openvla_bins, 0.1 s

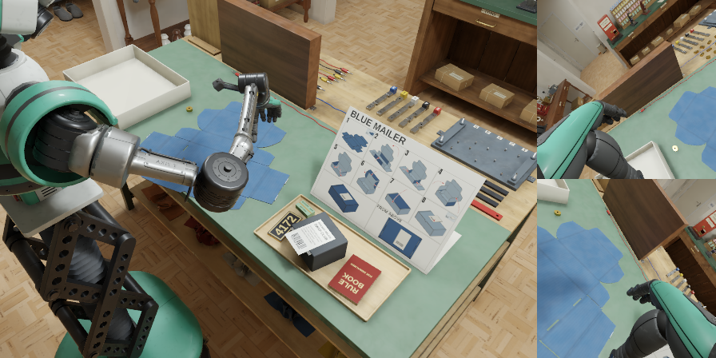R -24 -149 1298, 0 78 62, 27 -60 76, 96, tips 15 -12 123, 21 106 124, 4 106 125, -13 107 122, -28 104 102. L -355 -569 1351, 0 71 71, -72 49 -49, 96, tips 15 12 123, 21 -106 124, 4 -106 125, -12 -107 122, -28 -104 102. Base. Camera 1847, 0 -71 -71

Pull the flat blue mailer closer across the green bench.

128 128 128 127 127 129 255 128 128 128 128 128 128 128 128 128 128 128 128 128 128 128 128 128 128 128 128 128 255 128 128 128 128 128 128 128 128 128 128 128 128 128 128 128 128 128 128
